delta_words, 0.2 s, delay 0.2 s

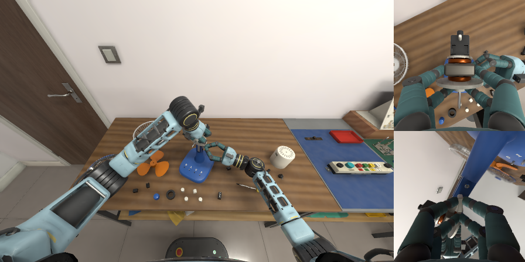R 51 515 369, -89 -5 44, -41 46 -78, 2, tips 18 -7 129, 19 11 130, -19 5 130, -19 -4 131. L 5 440 377, 19 91 36, 88 0 -47, 46, tips 19 31 130, 19 -31 131, -19 -16 128, -19 17 128. Base. Head 0 47. Camera 681, 0 73 68, 100 0 0

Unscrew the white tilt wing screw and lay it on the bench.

R left 3 down 9 near 6 tipaway 53 tipright 28 close 2t500532476i500454456m500457453r500545450 L left 2 tipaway 0 close 15t500477493i498535486m498516493r498483493 B500500500
